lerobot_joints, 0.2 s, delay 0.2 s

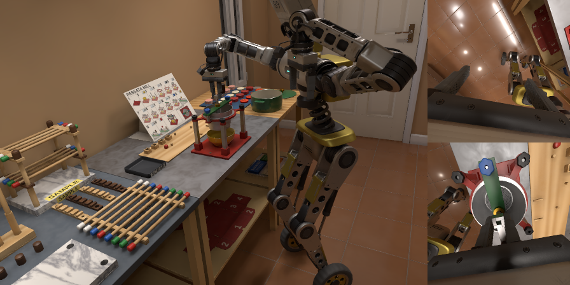R joints 116 54 -101 116 -72 93 17, 381 -213 261, 0 0 -100, 68 -73 0, 21. L joints 164 74 -116 124 134 -115 52, 240 300 391, 0 0 -100, -8 -100 0, 110. Torso joints 415. Base. Camera 762 1197 709, -21 -88 -43, -95 28 -10
{"right_j1.pos": 115.9, "right_j2.pos": 54.5, "right_j3.pos": -100.8, "right_j4.pos": 115.7, "right_j5.pos": -72.2, "right_j6.pos": 93.1, "right_j7.pos": 17.2, "right_grip.pos": 19, "left_j1.pos": 163.8, "left_j2.pos": 73.6, "left_j3.pos": -116.2, "left_j4.pos": 124.3, "left_j5.pos": 133.5, "left_j6.pos": -115.4, "left_j7.pos": 51.8, "left_grip.pos": 100, "t1.pos": 415.1, "forward.pos": 0.0, "left.pos": 0.0, "turn_left.pos": 0.0}

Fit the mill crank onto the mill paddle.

{"right_j1.pos": 113.3, "right_j2.pos": 55.1, "right_j3.pos": -102.0, "right_j4.pos": 117.1, "right_j5.pos": -75.1, "right_j6.pos": 90.7, "right_j7.pos": 17.6, "right_grip.pos": 0, "left_j1.pos": 163.8, "left_j2.pos": 73.6, "left_j3.pos": -116.2, "left_j4.pos": 124.3, "left_j5.pos": 133.5, "left_j6.pos": -115.4, "left_j7.pos": 51.8, "left_grip.pos": 100, "t1.pos": 415.1, "forward.pos": 0.0, "left.pos": 0.0, "turn_left.pos": 0.0}
